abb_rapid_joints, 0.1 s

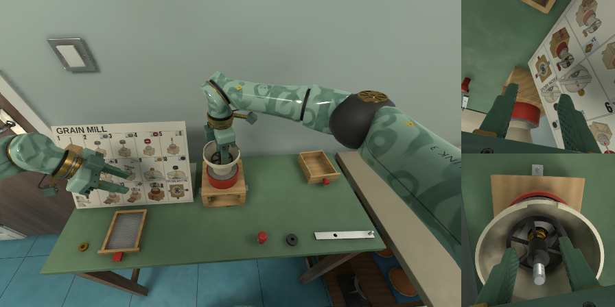R joints 89 5 -94 64 -123 101 103, 526 -7 1006, -2 1 -100, -97 -25 2, 46. L joints 72 70 -86 101 -85 60 -74, 454 282 985, 15 -58 -80, 97 25 0, 44. Torso joints 401. Base. Camera 125 -5 1438, 68 -5 -73, -7 -100 0
T_ROB_R: MoveAbsJ [88.6,4.8,-94.0,63.7,-123.2,101.0,103.2], vmax, fine, tool0;
T_ROB_R: g_MoveTo 45.8;
T_ROB_L: MoveAbsJ [72.4,69.8,-86.3,100.7,-85.2,60.0,-74.3], vmax, fine, tool0;
T_ROB_L: g_MoveTo 44.5;
Set_torso [401.5];
Set_base [0.0,0.0,0.0];

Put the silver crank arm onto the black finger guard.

T_ROB_R: MoveAbsJ [91.3,5.8,-93.5,65.5,-122.2,103.3,102.8], vmax, fine, tool0;
T_ROB_L: MoveAbsJ [72.4,69.8,-86.3,100.8,-85.3,59.9,-74.2], vmax, fine, tool0;
Set_base [-0.1,-0.1,0.0];
